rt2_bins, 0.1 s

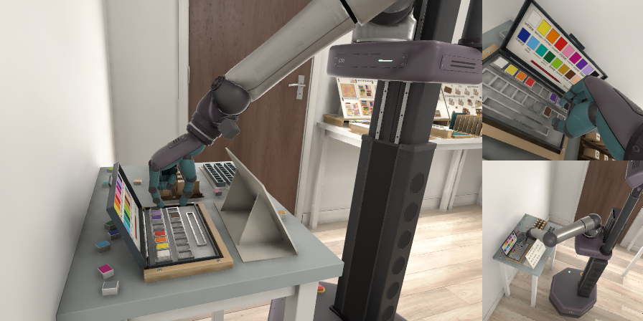R 587 -31 49, -3 -8 -100, 97 -25 -1, 15, tips 15 26 124, 15 68 126, 7 43 74, -10 40 66, -21 39 59. Base. Camera 774 505 300, -52 -81 -28, -85 53 5

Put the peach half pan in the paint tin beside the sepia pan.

0 131 109 128 128 128 125 214 128 128 128 128 128 128 128 128 128 128 128 128 128 128 128 128 128 128
